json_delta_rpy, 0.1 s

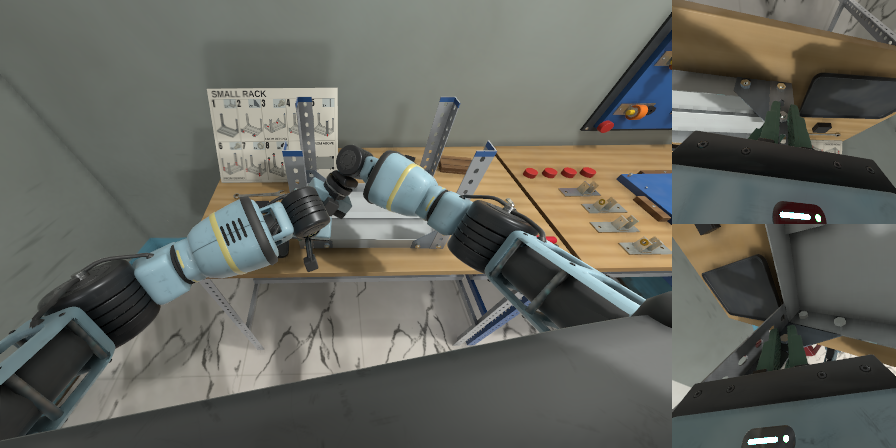R 577 -13 80, -13 62 -78, -13 -79 -60, 12. L 545 -2 75, 45 5 -89, 17 98 14, 12. Base. Head -10 49. Camera 140 -14 576, 65 -11 -75, -17 -99 0

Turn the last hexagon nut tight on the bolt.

{"right": {"grip": 0.00}, "left": {"position": {"x": 0.1, "y": 0.2, "z": 0.5}, "rotation": {"roll": 0.4, "pitch": -0.1, "yaw": -0.1}, "grip": 0.00}}
